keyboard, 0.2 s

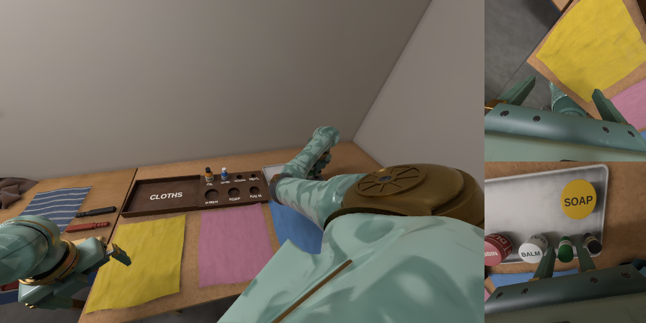R 314 555 508, 0 100 0, 95 0 31, 39. L -340 466 89, 0 100 0, 74 0 67, 110. Base. Head -43 43. Camera 601, 0 68 73, 100 0 0

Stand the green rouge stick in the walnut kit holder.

R> f1 x4
